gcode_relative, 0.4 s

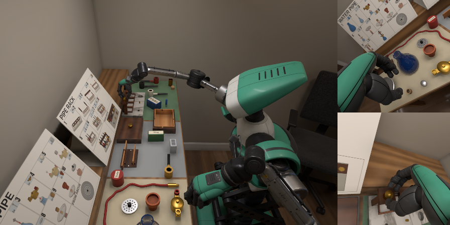R 710 -383 150, 6 5 -100, 86 -50 3, 23, tips 15 28 124, 25 67 126, 6 66 124, -10 42 58, -21 41 53. L 374 360 263, 0 0 -100, -100 -1 0, 31, tips 15 -24 124, 23 -70 125, 6 -70 125, -10 -41 66, -21 -39 59. Base. Camera 511 746 867, -5 -81 -59, -100 2 5

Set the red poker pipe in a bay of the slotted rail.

T1 G91 G1 X0.2 Y-0.3 Z2.6 A0.0 B0.0 C0.0 S29.5
T1 M100 (ring) 0.1 -1.1 3.8
T1 M100 (little) 0.3 -1.0 2.4
